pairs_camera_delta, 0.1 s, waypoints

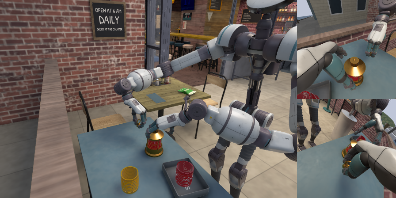R -62 155 1090, -2 92 39, 76 27 -59, 18, tips 21 38 153, 33 75 155, 9 77 154. L 62 179 929, -21 65 73, 95 -4 31, 113, tips 21 9 153, 34 -124 155, 9 -124 155. Camera 694, 2 -91 -41

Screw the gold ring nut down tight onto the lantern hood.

R: position x=+29 y=-8 z=-40 rotation rx=+0.8 ry=-12.2 rz=-5.7 grip=-14 thumb thumb_x=+1 thumb_y=+12 thumb_z=-3 index index_x=-1 index_y=-7 index_z=-2 middle middle_x=+0 middle_y=-6 middle_z=-2 | L: position x=+9 y=+25 z=-5 rotation rx=+10.5 ry=-7.8 rz=+0.7 grip=-1 thumb thumb_x=+0 thumb_y=-1 thumb_z=+0 index index_x=+0 index_y=+0 index_z=+0 middle middle_x=+0 middle_y=+0 middle_z=+0
